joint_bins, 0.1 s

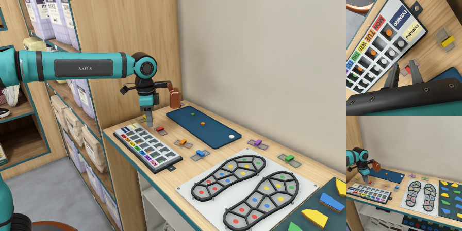R joints 5 -1 101 0 80 22, 645 -50 52, 0 0 -100, 45 89 -1, 26. Camera 327 -867 523, 41 79 -46, 87 -49 -7

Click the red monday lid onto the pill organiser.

129 131 126 129 128 99 60
